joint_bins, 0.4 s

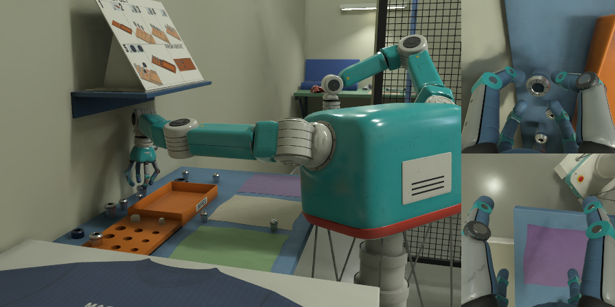R joints 131 62 -119 111 -58 65 146, 434 -213 142, 0 0 -100, 0 100 0, 126, tips 0 -73 123, 72 0 123, 0 72 123, -72 0 123. L joints 79 50 -56 44 -105 90 -88, 639 432 53, 8 6 -99, -9 -99 -7, 46, tips 0 30 123, 30 0 123, 0 -30 123, -30 0 123. Torso joints 315. Base. Camera -801 1006 488, 82 -53 -22, -54 -84 -1

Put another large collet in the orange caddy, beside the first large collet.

128 128 128 128 128 128 128 255 128 128 128 128 128 128 128 128 128 128 128 128 124 126 127 126 128 122 127 93 128 128 128 128 128 128 128 128 128 128 128 128 128 128 128 128
